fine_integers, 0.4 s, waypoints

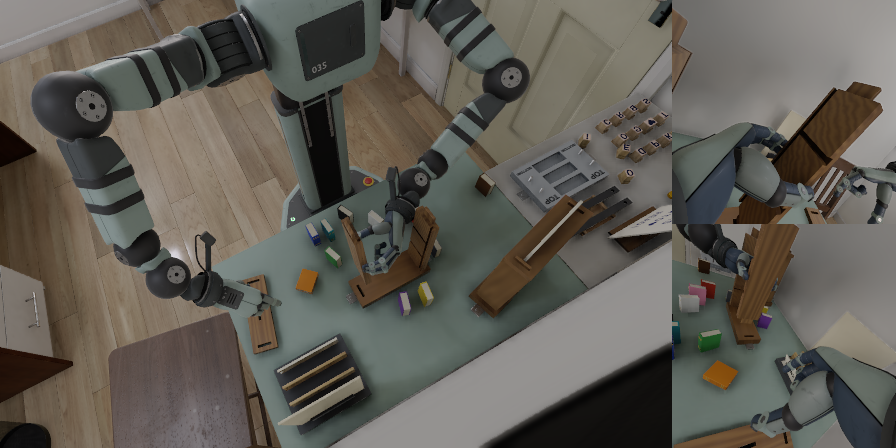R 440 -357 141, -18 25 -95, 82 57 0, 44, tips 13 1 105, 13 78 105, 5 36 62, -8 34 55. L 479 -143 186, -5 -100 -7, -100 5 -3, 51, tips 13 -6 105, 20 -70 105, 5 -70 105, -8 -36 47. Base. Camera 744 -269 891, -44 14 -89, 47 88 -9
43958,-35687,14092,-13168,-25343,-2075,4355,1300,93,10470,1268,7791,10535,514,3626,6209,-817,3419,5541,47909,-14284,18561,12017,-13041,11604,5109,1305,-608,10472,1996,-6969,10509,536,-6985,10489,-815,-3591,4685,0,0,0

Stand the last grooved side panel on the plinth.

43935,-35654,14113,-13167,-25346,-2069,4352,1295,105,10472,1264,7770,10537,515,3627,6220,-817,3419,5552,49516,-15229,15443,12038,-12184,11955,3623,1484,-3392,10046,1884,-5565,10323,507,-5677,10199,-812,-3547,4719,-7,2,3
